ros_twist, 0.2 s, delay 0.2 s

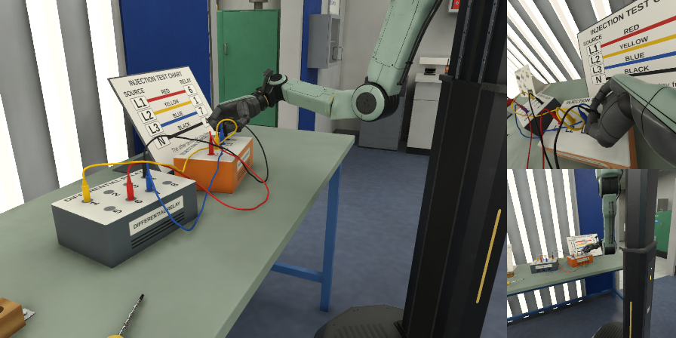R 537 -189 120, 28 82 -50, 93 -36 -5, 0, tips 22 46 127, 25 69 130, 8 54 76, -14 52 67. Base. Camera 584 905 400, -11 -93 -34, -99 12 0

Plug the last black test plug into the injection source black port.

twist: {linear: {x: -0.004, y: -0.008, z: -0.012}, angular: {x: 0.00, y: 0.00, z: 0.00}}
gripper: {position: 0.000}
thumb: {thumb_x: 0.000, thumb_y: 0.000, thumb_z: 0.000}
index: {index_x: 0.000, index_y: 0.000, index_z: 0.000}
middle: {middle_x: 0.000, middle_y: 0.000, middle_z: 0.000}
ring: {ring_x: 0.000, ring_y: 0.000, ring_z: 0.000}
cmd_vel: {linear: {x: 0.000, y: 0.000}, angular: {z: 0.00}}
